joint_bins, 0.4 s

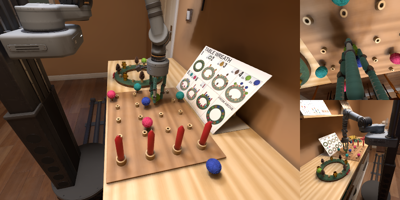R joints -46 77 64 100 -5 19 -67, 490 -80 55, 0 0 -100, 53 -85 0, 44. Torso joints 891. Base. Camera 309 -669 457, 20 80 -56, 97 -23 3

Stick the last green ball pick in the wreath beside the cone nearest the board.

128 128 123 131 128 130 127 78 128 128 128 128
